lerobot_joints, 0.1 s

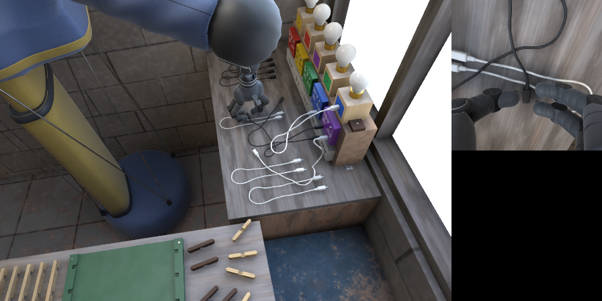R joints 78 49 -121 107 -50 -17 -36, 590 -301 803, 0 7 -100, -100 2 0, 20, tips 0 -22 158, 15 21 160, -15 21 160. Torso joints 912. Camera 296 -1047 1683, 14 57 -81, 93 -36 -10
{"j1.pos": 77.8, "j2.pos": 49.0, "j3.pos": -121.3, "j4.pos": 107.4, "j5.pos": -49.7, "j6.pos": -17.1, "j7.pos": -35.6, "grip.pos": 13, "thumb_x.pos": 0.0, "thumb_y.pos": -21.9, "thumb_z.pos": 158.5, "index_x.pos": 15.2, "index_y.pos": 21.1, "index_z.pos": 159.9, "middle_x.pos": -15.2, "middle_y.pos": 20.5, "middle_z.pos": 160.0, "t1.pos": 911.7}

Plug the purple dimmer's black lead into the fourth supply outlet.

{"j1.pos": 76.4, "j2.pos": 48.9, "j3.pos": -121.3, "j4.pos": 106.2, "j5.pos": -48.2, "j6.pos": -17.4, "j7.pos": -36.9, "grip.pos": 13, "thumb_x.pos": 0.0, "thumb_y.pos": -21.5, "thumb_z.pos": 158.9, "index_x.pos": 15.2, "index_y.pos": 20.9, "index_z.pos": 159.8, "middle_x.pos": -15.2, "middle_y.pos": 20.4, "middle_z.pos": 160.0, "t1.pos": 911.8}
